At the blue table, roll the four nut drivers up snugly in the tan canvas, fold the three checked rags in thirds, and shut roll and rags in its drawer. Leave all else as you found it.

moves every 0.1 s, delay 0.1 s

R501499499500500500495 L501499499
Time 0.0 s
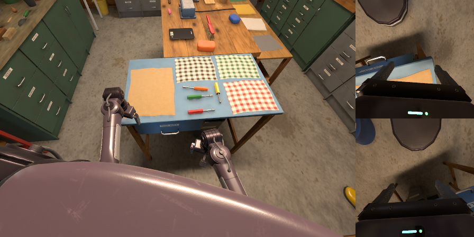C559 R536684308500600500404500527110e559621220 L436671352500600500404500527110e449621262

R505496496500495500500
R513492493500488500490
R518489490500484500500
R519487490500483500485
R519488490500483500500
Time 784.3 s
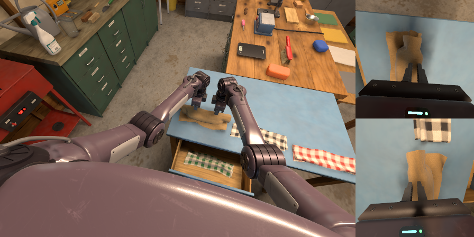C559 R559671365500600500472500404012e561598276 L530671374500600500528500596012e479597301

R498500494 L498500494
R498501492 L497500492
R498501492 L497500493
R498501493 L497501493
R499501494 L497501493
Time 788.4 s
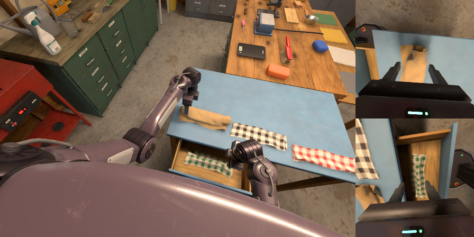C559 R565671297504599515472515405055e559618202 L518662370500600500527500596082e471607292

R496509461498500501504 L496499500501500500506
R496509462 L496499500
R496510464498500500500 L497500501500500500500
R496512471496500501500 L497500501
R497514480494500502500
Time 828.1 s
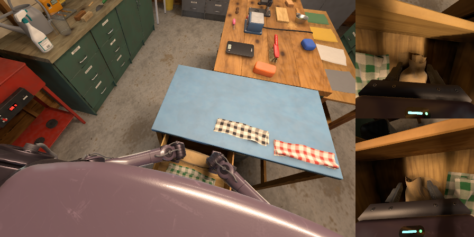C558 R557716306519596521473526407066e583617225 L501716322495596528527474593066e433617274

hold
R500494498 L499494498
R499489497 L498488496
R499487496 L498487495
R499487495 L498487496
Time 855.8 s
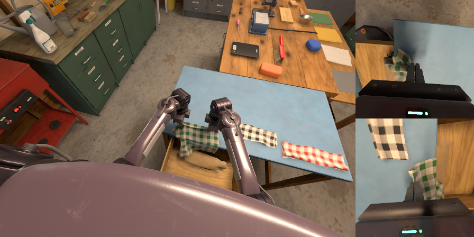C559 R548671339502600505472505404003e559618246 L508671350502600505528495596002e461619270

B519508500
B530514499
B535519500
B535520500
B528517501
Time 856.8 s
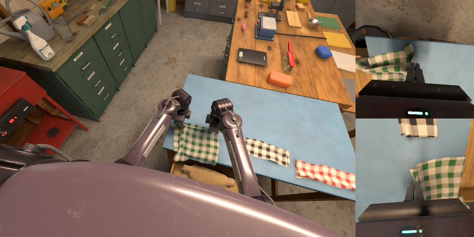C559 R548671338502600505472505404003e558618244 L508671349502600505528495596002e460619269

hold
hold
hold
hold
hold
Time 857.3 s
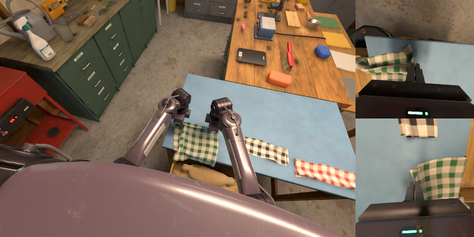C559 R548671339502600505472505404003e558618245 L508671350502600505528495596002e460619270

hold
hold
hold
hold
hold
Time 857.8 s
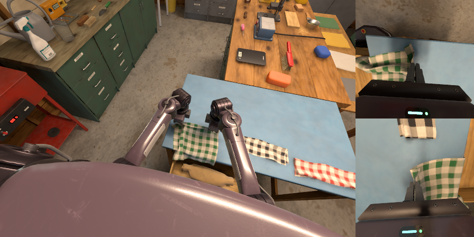C559 R548671339502600505472505404003e557618246 L508671351502600505528495596002e460619271

hold
R503500504 L503500504
R506502510 L506502510
R507503512 L507503513
R508503512 L507503512
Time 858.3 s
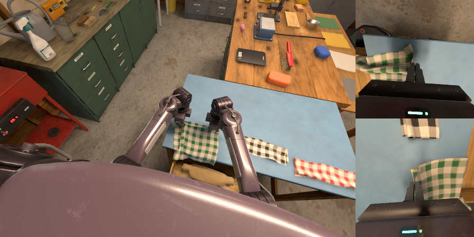C558 R549672342502600505472505404003e558617249 L510671353502600505528495596002e461618274

R507502511 L507502511
R507502510500500500500 L507502511500499500500
R507502510 L506502510
R507502511500500500500 L506502511
R507503511 L506503511
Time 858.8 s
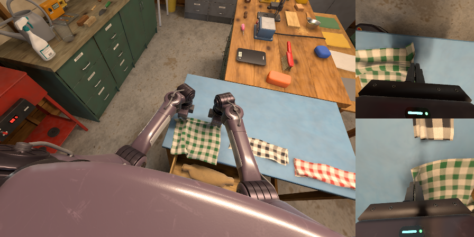C559 R553674348501600505472505404003e559614255 L513674360502600504528495596002e464615281

R506503510 L506502510
R505502509 L505502510
R506502509 L505502510
R506502509 L505502509
R506502509 L505503510
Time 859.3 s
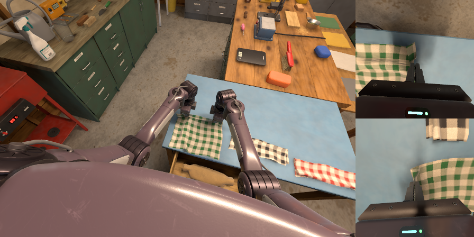C559 R557676354501600504472504404003e560610262 L517675366502600504528495596002e467611288

R505503509 L505503510
R505502509501500500500 L504502509501500500500
R503500505 L502500504
R501499500 L500499500
hold
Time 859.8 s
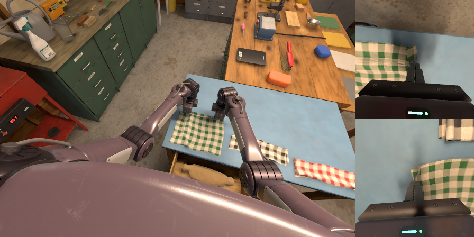C559 R559677359501600505472505404003e561607267 L519677371502600505528495596002e469607293

hold
hold
hold
hold
hold
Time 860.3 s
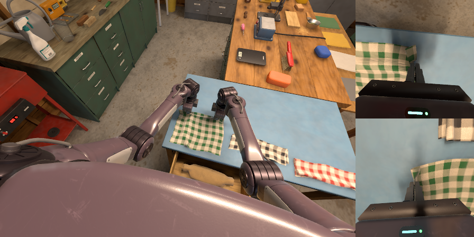C559 R559677360501600505472505404003e561607267 L519677371502600505528495596002e470607293

R500499498500500500509 L500499498500500500509
hold
hold
R500499499
hold
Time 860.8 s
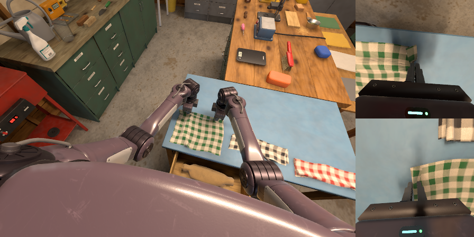C559 R560677359501600505472505404012e561607267 L519677371502600505528495596008e470607293

hold
R499499499500500500511 L499498499500500500512
R500498499 L499498500
R500498500500500500511 L500498500500500500511
L500499500
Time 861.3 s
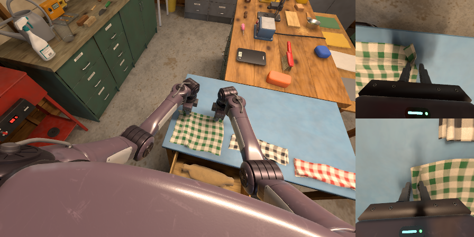C559 R560677360501600505472505404029e561607267 L519677372502600505528495596029e470606294

R500499500500499500511 L500499500500500500511
hold
R500498498 L500498498
hold
R500499498500501499511 L499499498500500500511
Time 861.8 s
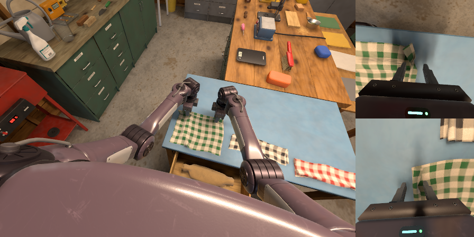C559 R560677360501600505473505404045e561606268 L520677372502600505528495596045e470606294

L499499498
R500499499501500500500
hold
hold
R499498498
hold
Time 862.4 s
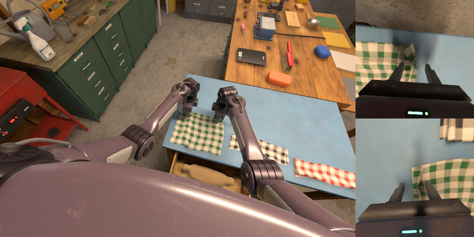C559 R560677360502600505472506404056e561606267 L520677372502600505528495596056e470606294

hold
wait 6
R499498498 L499498498
hold
hold
hold
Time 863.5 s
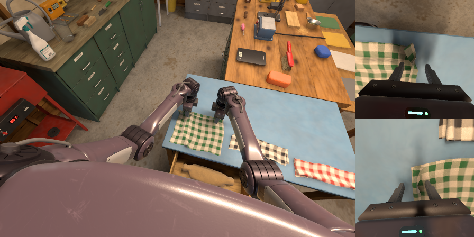C559 R559677360502600505472506404056e561607267 L519677372502600505528495596056e470606294

R500503497502500499497 L498502498503500500497
R501505496505500498500 L497505497506500499500
R501506496507500498500 L497506496508500498500
R500505497507500499500 L498504498508500498500
R501502501506500499494 L500502501506500498493
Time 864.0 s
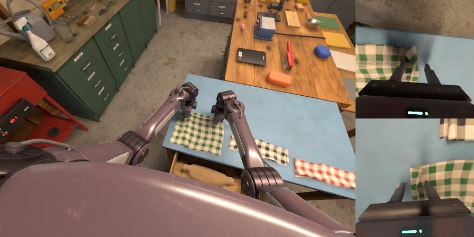C559 R560679359504599513473513405053e562609263 L519679371503599514527486595053e466610290

R502500506504500499491 L501500505504500499491
R503499507503500499500 L502499507503500499500
R502498506503500499500 L502498507502500499500
R501496504 L501497505502500499500
R501495504501500500496 L501495504502500499496
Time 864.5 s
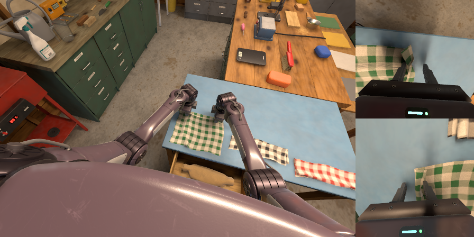C559 R561679362506598520473520406044e563610261 L519679374505598520527479594044e464610290

R501495504501500500500 L501495503
R501495504 L501495504
R502495505501500499500 L502495505501500500500
R502495505502500499497 L502495504501500500496
R502496504 L501495504501500500500
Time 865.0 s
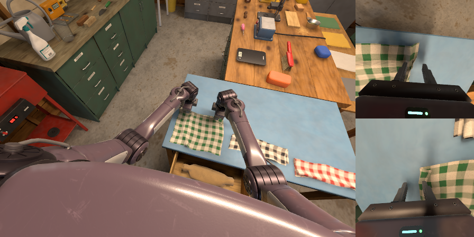C559 R562677365507597521473522406037e564609264 L520677377506597522527477594036e465609292

R502496504501500500500 L501496505
R501497505501500500500 L502498506501500500500
R501499507501500500495 L502499506502500499496
R502500507 L502500507
R502500507501500500500 L501500508
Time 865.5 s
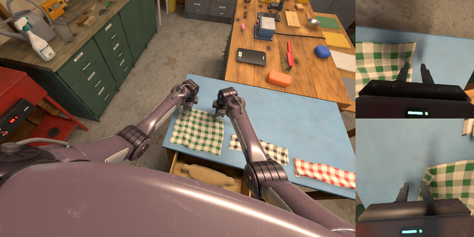C559 R563676369507597523473524407032e564607267 L521676381507597524527475593032e466607294

R502501507 L502500507
R502501506501500499500 L501501506501500500500
R501500503 L500500503
R500499500501500500500 L500498500501500500497
R500498498 L500499498500500500497
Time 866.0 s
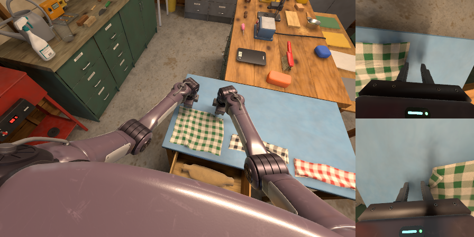C559 R564677373507597524473525407032e564604270 L522677385507597525527474593032e468604297

hold
hold
L499499498500500500497
hold
hold
hold
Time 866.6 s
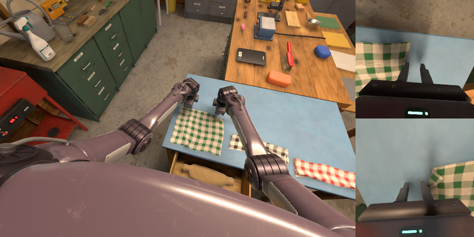C559 R564677373507597525473526407032e564604270 L522677385507597525527474593029e468604298

R498491497499500500500 L499490497499500500504
R496483495498500501506 L499482495498500500508
R495481491497500501500 L498481491497500501500
R494484486495500501508 L496484485496501501507
R493489480494500502500 L494490479495500501500
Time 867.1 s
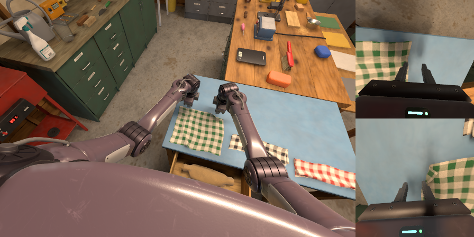C559 R562671370506598521473522406040e564605269 L522671382506598521527478594040e468605296

R492495475493500502503 L493496475493500502503
R493498473493500502500 L493498474493500502500
R493499473493500502503 L493499474493500502503
R493501474493500502500 L493501474493500502500
R493504477493500502500 L494504476493500502500
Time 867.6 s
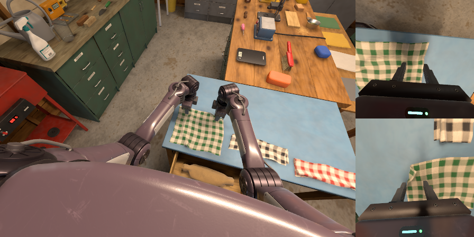C559 R558669357502600508472508404046e561610263 L518669369503600509528491596046e467610289

R495508483495500501500 L495508482494500502500
R497511489497500501500 L496511488
R499514493498500501500 L497514492498500501500
R499514495498500500500 L498514495
R499512497 L499512497499500500500
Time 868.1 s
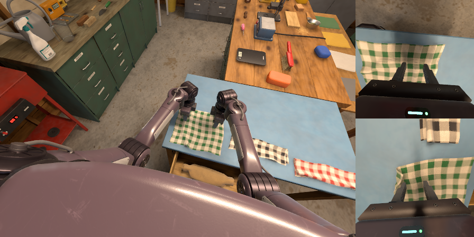C559 R556675350500600501472501404046e559612260 L516675362500600501528499596046e467612285

R499510498 L499510497
R500509498 L500509498
R500508498 L500508499
R500505499 L500504499
R500501499 L499501499
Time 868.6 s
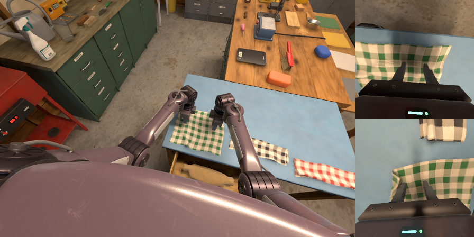C559 R556681350500600500472500404046e560611260 L516680361500600500528500596046e466612286

hold
hold
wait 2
R500500499 L500501499
R500501499 L500502499
R500502499 L500502499
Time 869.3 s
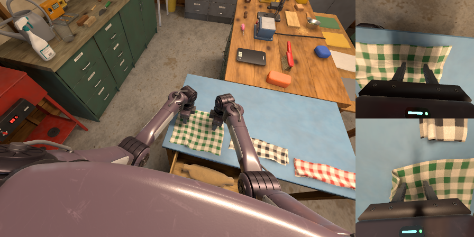C559 R556681350500600500472500404046e560611261 L516681361500600500528500596046e466612286

R500502499 L500503499
R500503499
R500504499500500500495 L500503499500500500494
hold
R500503499500500500494
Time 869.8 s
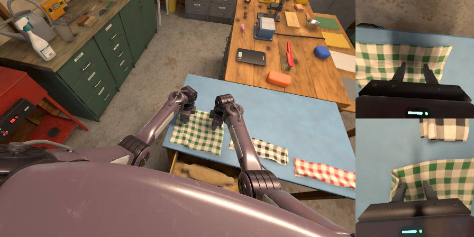C558 R556682351500600500472500404046e560611262 L516682362500600500528500596046e467611288

hold
hold
L499502499
R500503498500500500495 L499502498500500500495
hold
